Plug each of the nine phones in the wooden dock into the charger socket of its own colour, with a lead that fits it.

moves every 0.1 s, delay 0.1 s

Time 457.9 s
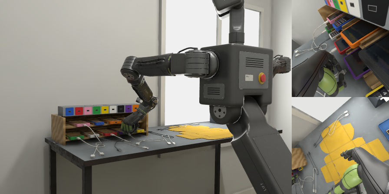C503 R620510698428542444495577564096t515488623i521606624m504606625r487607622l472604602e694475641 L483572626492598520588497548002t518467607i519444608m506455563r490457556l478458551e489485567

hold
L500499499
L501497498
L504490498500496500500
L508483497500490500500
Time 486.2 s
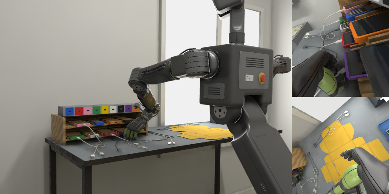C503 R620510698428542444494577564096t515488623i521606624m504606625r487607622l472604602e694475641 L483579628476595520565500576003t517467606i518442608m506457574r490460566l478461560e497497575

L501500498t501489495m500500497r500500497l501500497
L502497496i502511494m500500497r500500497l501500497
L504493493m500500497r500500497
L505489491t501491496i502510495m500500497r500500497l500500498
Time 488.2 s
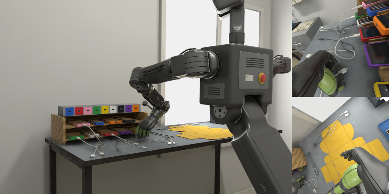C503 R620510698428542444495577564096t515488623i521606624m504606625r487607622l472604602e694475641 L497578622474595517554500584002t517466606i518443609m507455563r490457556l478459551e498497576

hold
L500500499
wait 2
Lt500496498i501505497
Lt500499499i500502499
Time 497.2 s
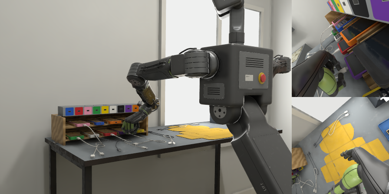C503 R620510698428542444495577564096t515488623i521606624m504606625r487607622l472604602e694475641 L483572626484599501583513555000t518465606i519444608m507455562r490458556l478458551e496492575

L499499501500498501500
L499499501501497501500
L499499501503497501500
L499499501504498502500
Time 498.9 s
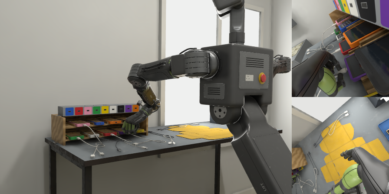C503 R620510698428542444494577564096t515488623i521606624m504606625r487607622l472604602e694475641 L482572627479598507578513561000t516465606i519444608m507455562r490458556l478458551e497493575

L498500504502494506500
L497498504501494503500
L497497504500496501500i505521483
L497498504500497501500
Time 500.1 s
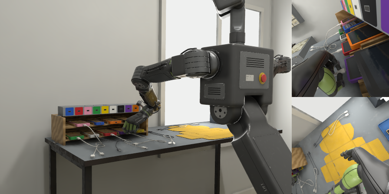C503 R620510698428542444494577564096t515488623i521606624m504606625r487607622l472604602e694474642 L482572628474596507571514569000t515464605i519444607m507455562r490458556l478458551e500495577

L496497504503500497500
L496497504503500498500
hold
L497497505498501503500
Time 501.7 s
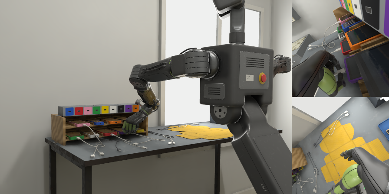C503 R620510698428542444495577564096t515488623i521606624m504606625r487607622l472604602e694474642 L482572628477597509573511568000t517464606i519445607m507455562r490458556l478458551e498494576

L500498498499504503500t504487494i503515490
Lt501495498i501506497
L499498499500501501500t499501500i500499500
L499499499500501500500t499503500i500497500
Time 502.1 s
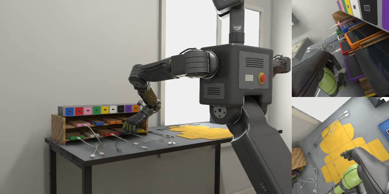C503 R620510698428542444495577564096t515488623i521606624m504606625r487607622l472604602e694475641 L482572628474596509575514564001t518466607i519444608m507455562r490458556l478458551e498493576

Lt499504499i499496499
Lt500506500i499493499m500501505r500500503l500502504
Li499494500m500501506r500501504l500501503
Lt500500501m500500506r500502507l501502506
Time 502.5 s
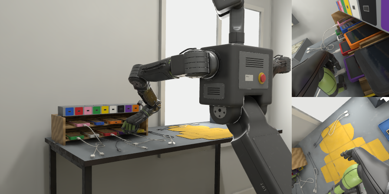C503 R620510698428542444495577564096t515488623i521606624m504606625r487607622l472604602e694475641 L482572628474596509576514564010t517471606i518438607m507456565r490458558l478460553e498493576

Lt500498500m499500506r500501504
L501498496m499500506r500499503l500500503
L503498494r500500502l500500502
L505499491500501500500m500500502r500500502
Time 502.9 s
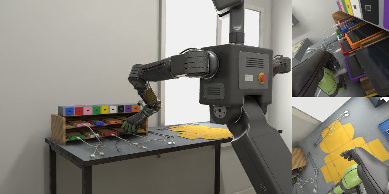C503 R620510698428542444494577564096t515488623i521606624m504606625r487607622l472604602e694475641 L482572627474596509576514564010t517470606i518435607m506457573r490459563l478461558e497493576

L507500489500502500500
L504500492i500501500r500501501l501500501
L501500496r500501501
hold
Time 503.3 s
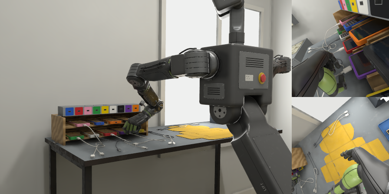C503 R620510698428542444494577564096t515488623i521606624m504606625r487607622l472604602e694475641 L484572624474596509577514562009t517470606i518435608m506457574r490459565l479461559e496492574

Lt500497500i500504500
Lt501496499i501504499
Lt500497500i500503500
Lt501496498i501504498r500500499l500500499
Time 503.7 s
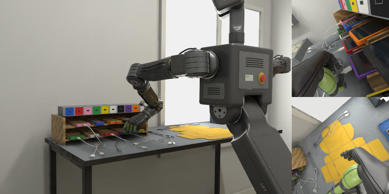C503 R620510698428542444495577564096t515488623i521606624m504606625r487607622l472604602e694475641 L484572624474596509577514562005t518467606i518439607m506457574r490460566l479461559e496492574

Lt500500501i500501501r500500501l500500501
Lt500497498i501505498m500500499r500500499l500500499
Lt500502501i500499501m500500501r500500501l500500501
Lt500501501
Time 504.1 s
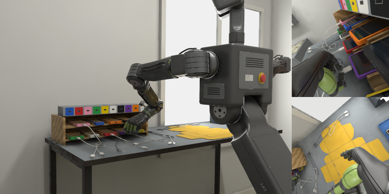C503 R620510698428542444495577564096t515488623i521606624m504606625r487607622l472604602e694475641 L484572624474596509577514562001t518465605i519442607m506457573r490460565l479461559e496492574

Li499497501
hold
hold
hold
L500499499505502500500
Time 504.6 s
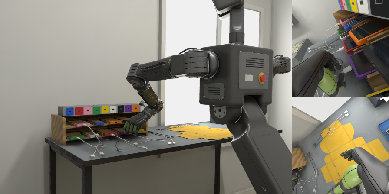C503 R620510698428542444495577564096t515488623i521606624m504606625r487607622l472604602e694475641 L484572624474596509577514562004t518467607i518439608m506457575r490460566l479461560e496492574

L500500499510503501500
L499500498512504501500
L499500499512504501500
L500501499512504501500
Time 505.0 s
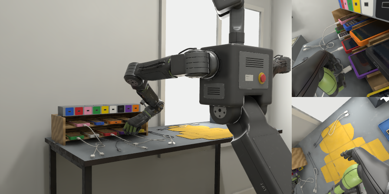C503 R620510698428542444494577564096t515488623i521606624m504606625r487607622l472604602e694475641 L484573624474594522579508561004t518467607i518439608m506457575r490460566l479461560e492491570

L500501499512504501500
hold
L500499499502501500500
hold
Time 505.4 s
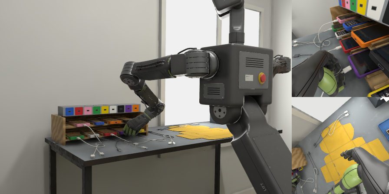C503 R620510698428542444494577564096t515488623i521606624m504606625r487607622l472604602e694475641 L484573625474589537582500557004t518467607i518439608m506457575r490460566l479461560e489491566

Lt500494499i501505500
hold
hold
Li500505500
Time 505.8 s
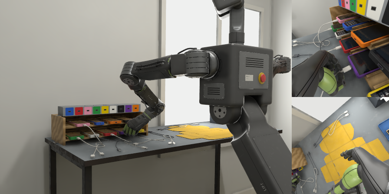C503 R620510698428542444495577564096t515488623i521606624m504606625r487607622l472604602e694475641 L484573625474589537582500557000t518463606i519443608m506457575r490460566l479461560e489491566

Li500505500
Lt500504500
Li501505499
Li501505499
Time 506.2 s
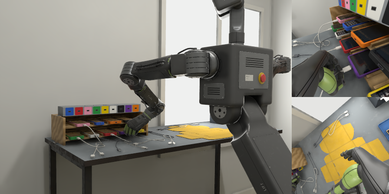C503 R620510698428542444495577564096t515488623i521606624m504606625r487607622l472604602e694475641 L484573625474589537582500557000t518463607i519447608m506457574r490460566l479461560e489491566

Li501505499
Lt500495498i501503497m500500499r500500499l500500499
Lt500490496i501507495m500500497r500500497l501500497
Lt501488495i502508494
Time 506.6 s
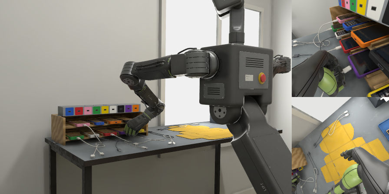C503 R620510698428542444495577564096t515488623i521606624m504606625r487607622l472604602e694475641 L484573625474589537582500557000t518465606i520450608m506457574r490460566l479461560e489491566

L499499500t500494498i500505497m500500497r500500497l501499497
L498498502m500500497r500500497l501500497
L497498504m500500497r500500497
L496498506t501494498i501505497m500500497r500500497l500500498
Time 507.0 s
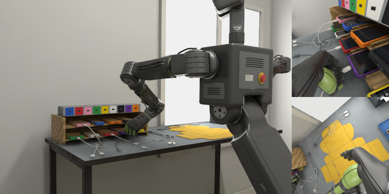C503 R620510698428542444494577564096t515488623i521606624m504606625r487607622l472604602e694475641 L484573625474589537582500557000t517462605i520451607m506457570r490460562l479460556e489491566

L495498508t501493497i501506496m500500497r500500497l500500498
L494497510t501492497i501507496m500500497l500500498
L493497511t501491496i501508495m500500497r500499498l500499498
L493497512t501491496i500509495m500500497
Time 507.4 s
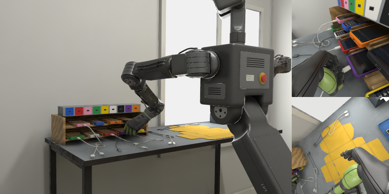C503 R620510698428542444494576564096t515488623i521606624m504606625r487607622l472604602e694474642 L484573626474590536582500557000t518461605i521451607m506456566r490460559l479461553e490491567

L494497513i501509494m500499498r499499499l500499499
Lt502491496m500499498r499499499l500499499
Lm500499499
Lr500499499l500499499
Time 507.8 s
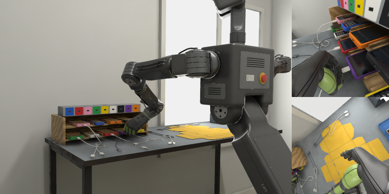C503 R620510697428542444494576564096t515488623i521606624m504606625r487607622l472604602e694475642 L483573626474589536582500558000t516459605i520450606m506456563r490459557l478459552e490492567

Lr500499499
L496498509
L497498505r500499499
L499498501
L500498499
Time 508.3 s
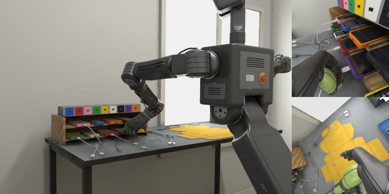C503 R620510698428542444494576564096t515488623i521606624m504606625r487607622l472604602e694475641 L483573626474589537582500557000t516459605i519450607m506455563r490458556l478458551e489491567

L500498498500500500500t502494497i502509495m500500501r500500501l500500501
Lt502500499i500500498m500502503r500500503
Lt501508502i499490501m500500506r500502508l501502504
Lt501511503i498487501m500501507r500502505l501503507
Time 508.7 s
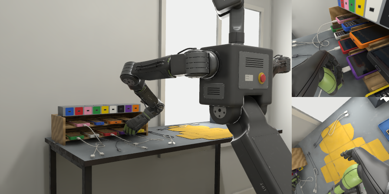C503 R620510698428542444495577564096t515488623i521606624m504606625r487607622l472604602e694475641 L483573626474589537582500557000t516459604i519449607m506457565r490458558l478458552e489491566

Lt501510502i498488501r500501503
Lt500505500i499494500m500500502r500500502
Lt500501499i500499500m500500502l500500502
Lt500499500m500500504r500500502
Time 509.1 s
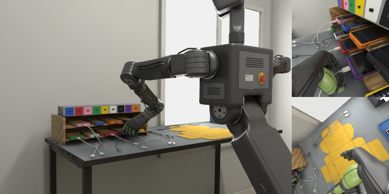C503 R620510698428542444495577564096t515488623i521606624m504606625r487607622l472604602e694475641 L483573626474589537582500557009t517470607i518436608m506457571r490459563l479461558e489491566

L501497497r500500502
L502493496
L503490494
L505490490r500500501
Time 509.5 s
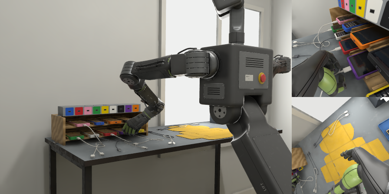C503 R620510698428542444495577564096t515488623i521606624m504606625r487607622l472604602e694475641 L484571626474589537582500557008t517469607i518436608m506457574r490459565l478461559e489490566

L505493491
L502496495
hold
hold
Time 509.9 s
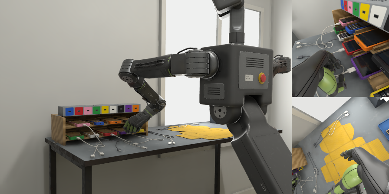C503 R620510698428542444494577564096t515488623i521606624m504606625r487607622l472604602e694475641 L486568623474589537582500557007t517469607i518436608m506457574r490459566l478461559e487488564

L506497490
L513493481
L515490479501497500500
L516489481500492500500t500507500i499494500
